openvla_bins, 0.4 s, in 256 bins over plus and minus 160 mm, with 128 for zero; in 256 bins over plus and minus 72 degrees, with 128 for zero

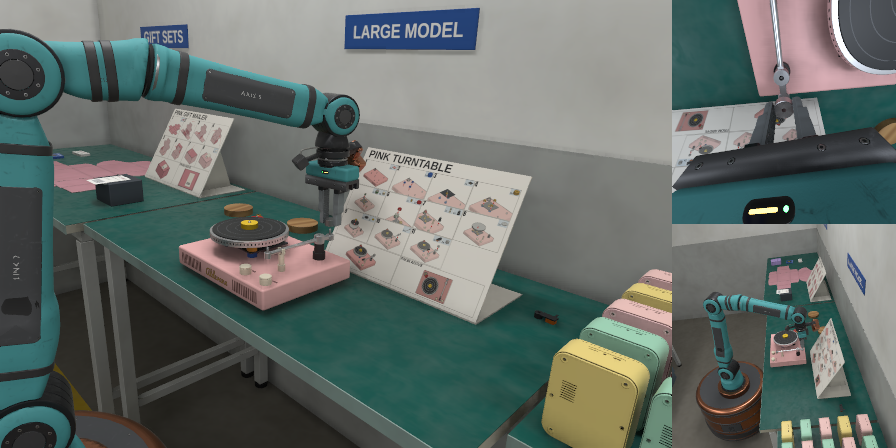R -12 -12 1099, -4 95 30, -79 -21 57, 25. Base. Camera 460, 3 -95 -30

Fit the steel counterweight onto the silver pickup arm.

128 129 127 128 128 128 3 128 128 128
